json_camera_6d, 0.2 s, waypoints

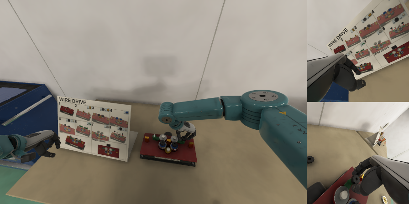R 160 186 569, 0 79 61, 100 -3 3, 23, tips 8 26 123, 27 61 126, 10 67 126. L -408 200 453, 0 79 61, 10 61 -79, 9, tips 15 -29 125, 15 -64 125, 6 -44 74. Base. Camera 599, 0 -79 -61
{"right": {"position": [0.160, 0.186, 0.569], "rotation": [-0.042, -0.609, 0.792, 0.999, -0.026, 0.033], "gripper": 0.023, "thumb": [0.008, 0.026, 0.123], "index": [0.027, 0.061, 0.126], "middle": [0.010, 0.067, 0.126]}, "left": {"position": [-0.408, 0.200, 0.453], "rotation": [0.995, -0.060, 0.083, 0.103, 0.608, -0.787], "gripper": 0.009, "thumb": [0.015, -0.029, 0.125], "index": [0.015, -0.064, 0.125], "middle": [0.006, -0.044, 0.074]}, "base": [0.000, 0.000, 0.000]}

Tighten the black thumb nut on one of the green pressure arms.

{"right": {"position": [0.160, 0.187, 0.570], "rotation": [-0.410, -0.556, 0.723, 0.912, -0.251, 0.325], "gripper": 0.038, "thumb": [0.013, 0.021, 0.124], "index": [0.025, 0.075, 0.125], "middle": [0.008, 0.073, 0.126]}, "left": {"position": [-0.408, 0.200, 0.452], "rotation": [0.995, -0.060, 0.083, 0.102, 0.608, -0.787], "gripper": 0.010, "thumb": [0.015, -0.030, 0.125], "index": [0.015, -0.064, 0.125], "middle": [0.006, -0.044, 0.074]}, "base": [0.000, 0.000, 0.000]}
